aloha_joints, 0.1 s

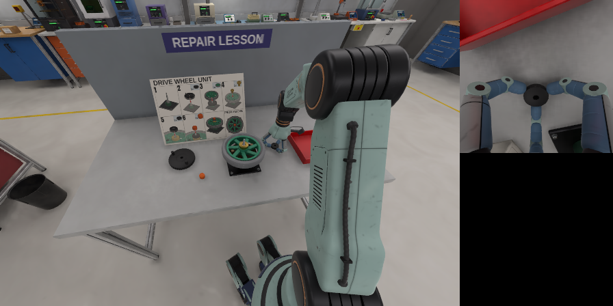R joints 31 24 97 8 50 -150, 417 -262 1, 0 0 -100, -41 91 0, 36, tips 0 -26 131, 22 14 131, -23 13 131. Torso joints 158. Base. Camera 51 175 556, 59 -30 -75, -45 -89 0
[0.550, 0.413, 1.690, 0.132, 0.879, -2.616, 0.25, 0.000, -0.026, 0.131, 0.022, 0.014, 0.131, -0.023, 0.013, 0.131, 0.158, 0.000, 0.000, 0.000]

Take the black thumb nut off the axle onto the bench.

[0.549, 0.385, 1.690, 0.130, 0.897, -2.602, 0.54, 0.000, -0.049, 0.145, 0.046, 0.026, 0.147, -0.046, 0.027, 0.147, 0.158, 0.000, 0.000, 0.000]
